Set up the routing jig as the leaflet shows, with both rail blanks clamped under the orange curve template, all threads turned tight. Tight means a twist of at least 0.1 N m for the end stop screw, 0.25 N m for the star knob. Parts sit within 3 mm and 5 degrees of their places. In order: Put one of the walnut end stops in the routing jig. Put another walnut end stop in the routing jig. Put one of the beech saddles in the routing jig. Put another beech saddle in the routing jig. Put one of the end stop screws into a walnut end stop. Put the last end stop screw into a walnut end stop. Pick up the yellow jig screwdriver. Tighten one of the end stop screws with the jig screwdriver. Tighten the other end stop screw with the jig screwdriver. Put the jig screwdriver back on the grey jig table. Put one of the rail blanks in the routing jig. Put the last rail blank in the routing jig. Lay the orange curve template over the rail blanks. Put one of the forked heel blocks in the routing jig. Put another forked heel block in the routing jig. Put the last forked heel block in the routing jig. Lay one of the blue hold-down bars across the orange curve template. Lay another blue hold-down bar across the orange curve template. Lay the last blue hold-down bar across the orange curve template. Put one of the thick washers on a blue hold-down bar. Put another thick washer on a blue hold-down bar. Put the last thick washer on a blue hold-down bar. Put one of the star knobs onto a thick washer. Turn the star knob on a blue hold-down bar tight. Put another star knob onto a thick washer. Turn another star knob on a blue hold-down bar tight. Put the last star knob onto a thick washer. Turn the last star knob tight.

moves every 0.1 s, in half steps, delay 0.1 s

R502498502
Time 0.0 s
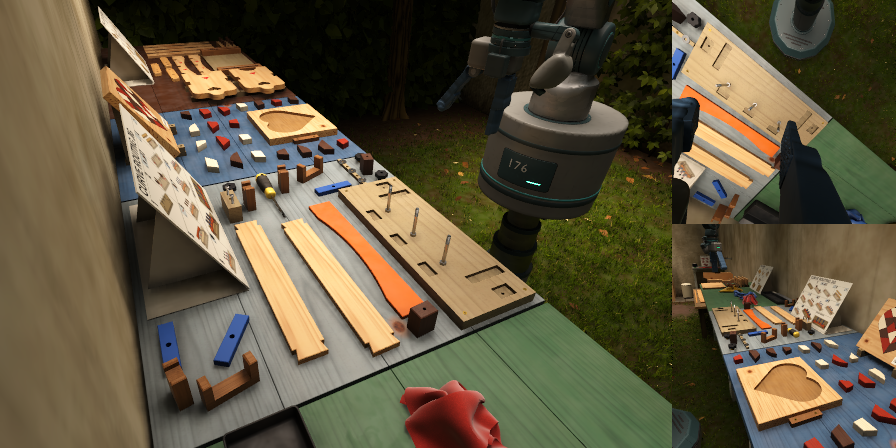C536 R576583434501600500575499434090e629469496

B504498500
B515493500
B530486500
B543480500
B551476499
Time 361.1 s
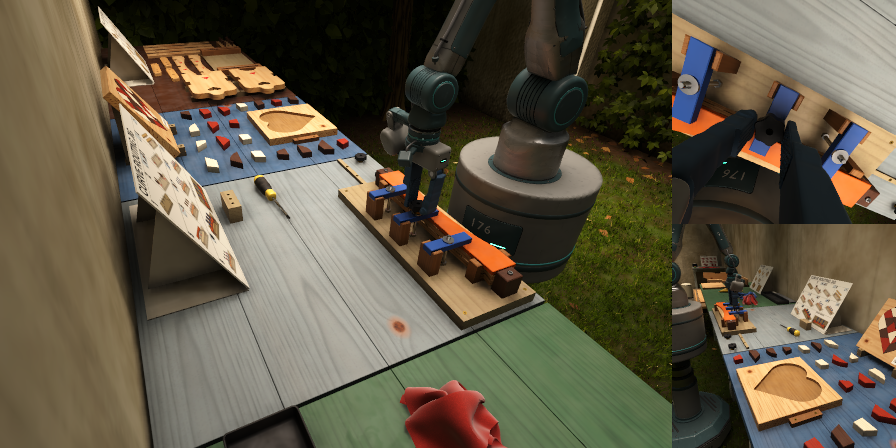C536 R547631443500600500440500580035e591485465

R494498499502450500500
R489498492500404500500
R489498484500378500500
R494498478500372500500
R500498478500372500500
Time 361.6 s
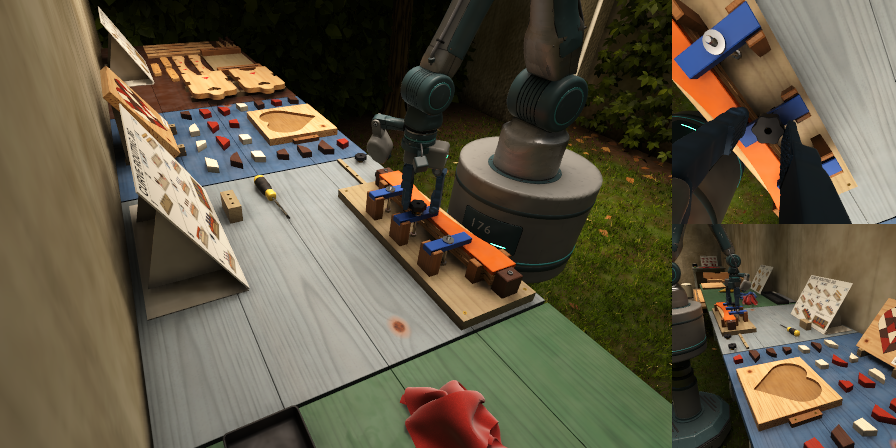C536 R545631441500600500404500527045e589485464

R504496478500372500500
R508496479500374500500
R514498480500372500500
R519498485500372500500
R522498490498372498500
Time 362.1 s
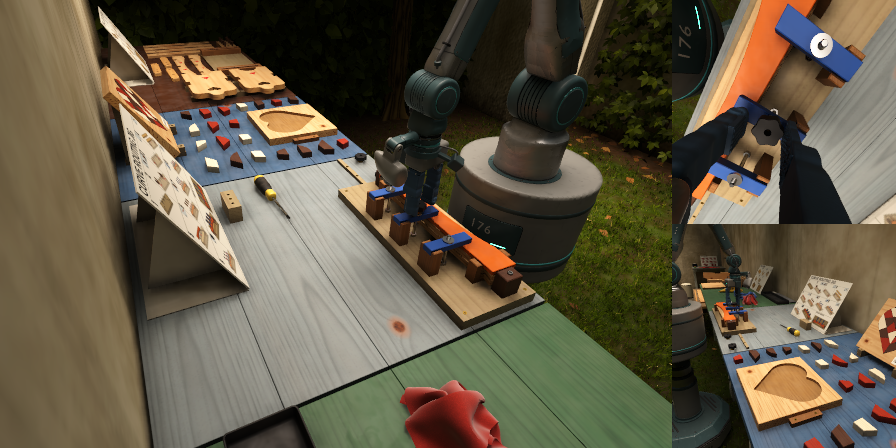C536 R547631435500600501434501425045e589486461

R523498494498374498500
R525498499500374498500
R524498502500372500500
R523498508500372500500
R520498514500372498500
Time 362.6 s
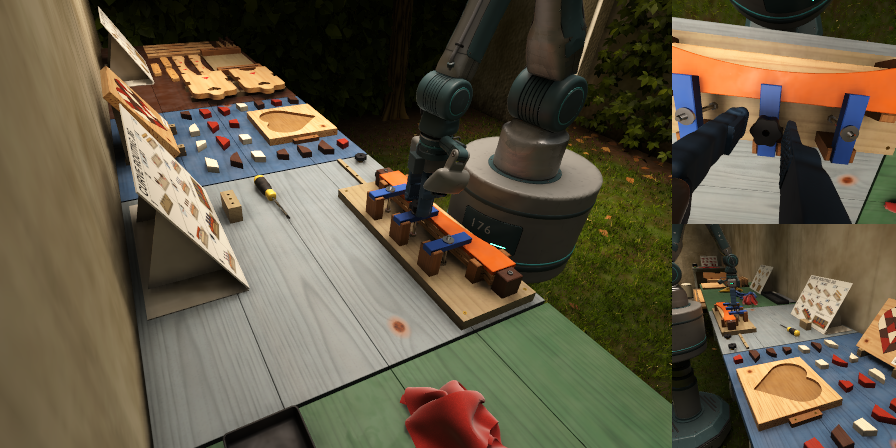C536 R552631434500600501527501404045e592485461

R517498517500372498500
R513498519500374498500
R510498522500374500500
R504498523500372500500
R499498524500372500500
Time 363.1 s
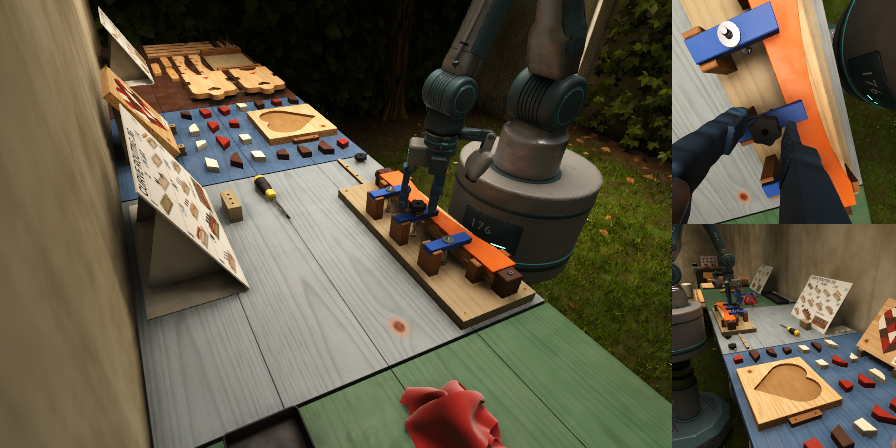C536 R555631439500600500600500493045e594484463

R494498523500372500500
R490498521502372500500
R487498516502372500500
R484498511502372500500
R480498506500372500500
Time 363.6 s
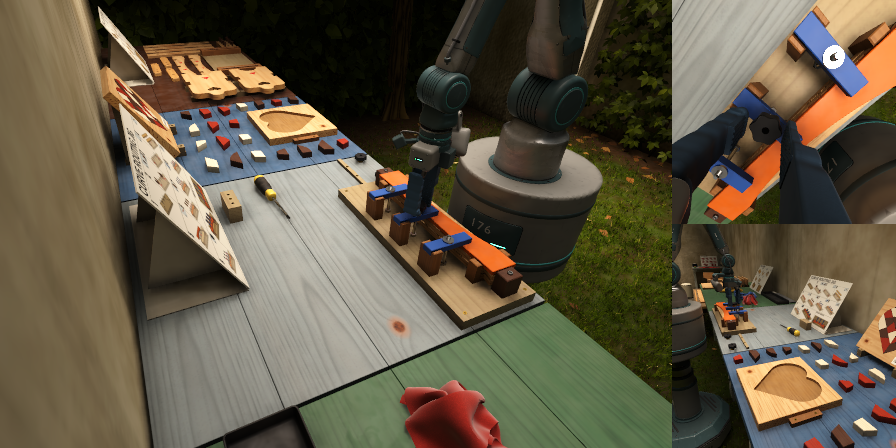C536 R553631444500600500550500587045e594483465

R482498501500380500460
R488498498502422500460
R498498498502476500460
R510498502500540500465
R516498501500586502500
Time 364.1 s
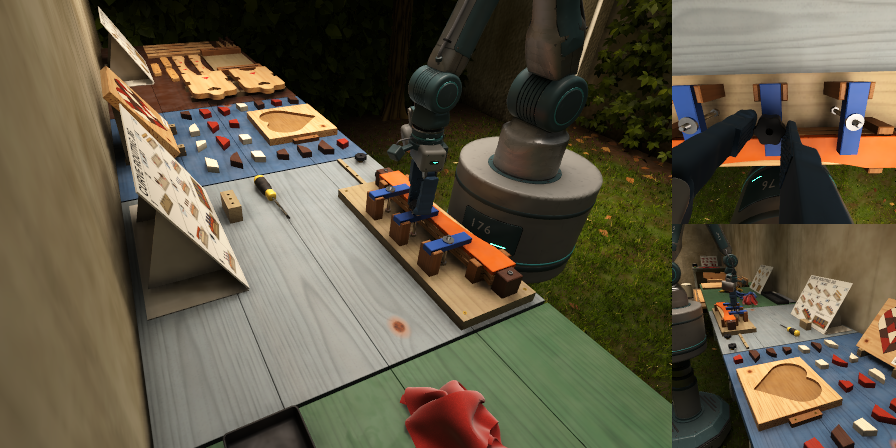C536 R550631444500600500488500599035e591484465

R520498500500610502500
R519498495500616500500
R518498493498616500500
R516498491498614500500
R514498488498614500500
